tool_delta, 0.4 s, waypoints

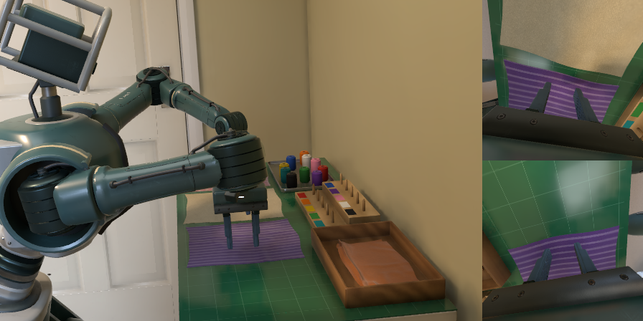R -28 538 1378, 1 100 1, -100 1 -8, 44. L -43 539 1591, 0 100 0, 100 0 8, 44. Base. Camera 582, -1 25 97, 100 6 0

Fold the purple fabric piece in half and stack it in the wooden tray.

R500500531499501500500 L500500531 B500500500
